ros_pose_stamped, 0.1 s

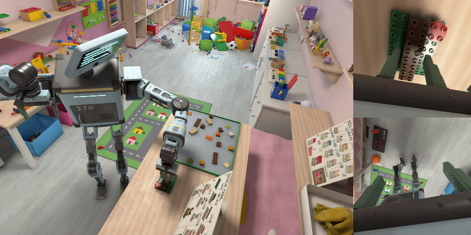R 399 -164 426, 0 0 -100, 0 -100 0, 110. L 543 382 42, -1 1 -100, -53 -85 0, 44. Base. Camera 1216 213 1081, -73 21 -65, 21 97 8
right_pose: {position: {x: 0.3992, y: -0.1639, z: 0.4260}, orientation: {x: -1.000, y: 0.000, z: -0.002, w: 0.001}}
right_gripper: {position: 0.1100}
left_pose: {position: {x: 0.5427, y: 0.3815, z: 0.0424}, orientation: {x: -0.960, y: 0.278, z: 0.006, w: 0.001}}
left_gripper: {position: 0.0438}
base: {forward: 0.0000, left: 0.0000, turn_left: 0.000}

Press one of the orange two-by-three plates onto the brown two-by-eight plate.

right_pose: {position: {x: 0.3996, y: -0.1639, z: 0.4254}, orientation: {x: -1.000, y: 0.000, z: -0.001, w: 0.001}}
left_pose: {position: {x: 0.5374, y: 0.3853, z: 0.0660}, orientation: {x: -0.962, y: 0.274, z: 0.005, w: 0.001}}
left_gripper: {position: 0.0548}
base: {forward: 0.0001, left: -0.0001, turn_left: 0.000}
